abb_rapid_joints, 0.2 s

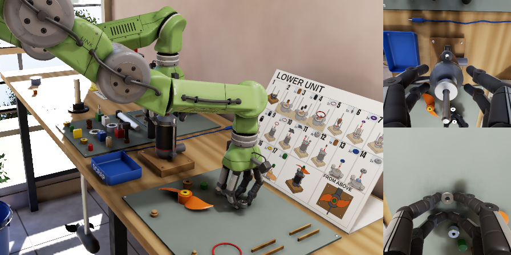R joints 6 39 -1 42 151 95 -34, 612 -249 15, 0 0 -100, -100 0 0, 16, tips 19 -15 147, 18 17 146, -18 7 144, -18 -7 144. L joints -19 19 32 51 134 128 -27, 570 32 140, 0 0 -100, 100 0 0, 63, tips 18 40 147, 18 -39 147, -18 -39 147, -18 39 147. Torso joints 819. Base. Camera 20 -906 555, 52 77 -38, 84 -55 4
T_ROB_R: MoveAbsJ [5.6,39.1,-1.4,42.1,151.3,95.3,-34.3], vmax, fine, tool0;
T_ROB_R: g_MoveTo 16.4;
T_ROB_R: Set_thumb [18.8,-15.2,146.5];
T_ROB_R: Set_index [18.4,17.2,146.3];
T_ROB_R: Set_middle [-18.4,7.1,143.8];
T_ROB_R: Set_ring [-18.4,-6.5,143.6];
T_ROB_L: MoveAbsJ [-18.8,19.1,32.5,50.7,134.2,128.1,-27.0], vmax, fine, tool0;
T_ROB_L: g_MoveTo 63.4;
T_ROB_L: Set_thumb [18.4,39.9,146.6];
T_ROB_L: Set_index [18.4,-39.5,146.9];
T_ROB_L: Set_middle [-18.4,-39.5,146.9];
T_ROB_L: Set_ring [-18.4,39.5,146.9];
Set_torso [818.7];
Set_base [0.0,0.0,0.0];

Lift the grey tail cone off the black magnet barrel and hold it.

T_ROB_R: MoveAbsJ [5.6,39.2,-1.5,41.9,151.4,95.2,-34.3], vmax, fine, tool0;
T_ROB_R: g_MoveTo 1.5;
T_ROB_R: Set_thumb [19.2,-9.4,144.4];
T_ROB_R: Set_index [16.4,8.1,143.2];
T_ROB_R: Set_middle [-18.4,6.4,143.6];
T_ROB_R: Set_ring [-18.4,-5.9,143.8];
T_ROB_L: MoveAbsJ [-18.7,19.2,32.3,50.7,134.4,127.9,-26.9], vmax, fine, tool0;
T_ROB_L: g_MoveTo 61.1;
T_ROB_L: Set_thumb [18.4,37.4,146.6];
T_ROB_L: Set_index [18.4,-37.1,146.9];
T_ROB_L: Set_middle [-18.4,-37.1,146.9];
T_ROB_L: Set_ring [-18.4,37.1,146.9];
Set_base [0.0,-0.2,0.0];
